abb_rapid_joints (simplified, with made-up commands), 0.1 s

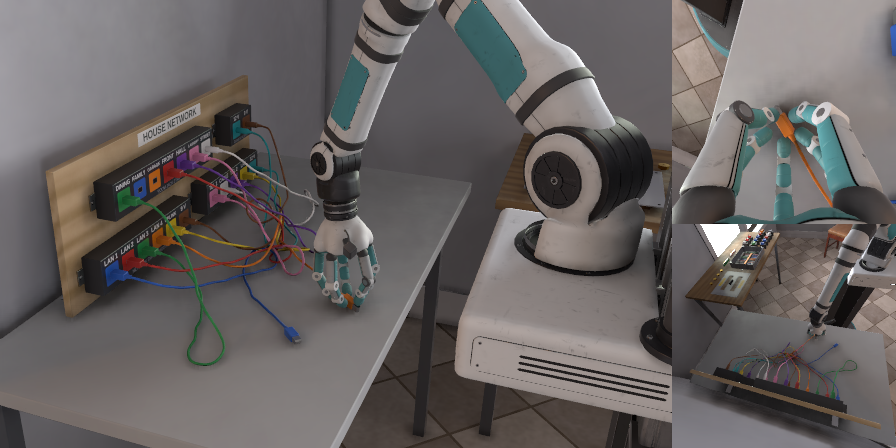R joints 32 45 111 -2 35 -3, 427 -237 22, -16 8 -98, 87 -46 -18, 30, tips 0 -23 146, 22 -8 147, 13 18 146, -14 18 147, -22 -7 147. Torso joints 731. Base. Camera 72 907 707, 29 -86 -41, -94 -33 3
MoveAbsJ [32.5,44.7,110.7,-1.5,34.6,-3.2], v10, fine, tool0;
g_MoveTo 29.8;
Set_thumb [0.0,-23.3,146.3];
Set_index [22.2,-7.5,146.5];
Set_middle [13.0,18.4,146.4];
Set_ring [-13.6,18.4,146.7];
Set_little [-22.3,-7.1,146.8];
Set_torso [730.8];
Set_base [0.0,0.0,0.0];

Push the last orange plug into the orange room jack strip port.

MoveAbsJ [31.9,44.8,110.7,-1.4,34.5,-2.8], v30, fine, tool0;
g_MoveTo 30.2;
Set_thumb [0.0,-23.0,146.3];
Set_index [22.3,-7.7,146.5];
Set_middle [13.1,18.6,146.5];
Set_ring [-13.7,18.5,146.7];
Set_little [-21.9,-7.7,146.6];
Set_base [0.0,-0.1,0.0];
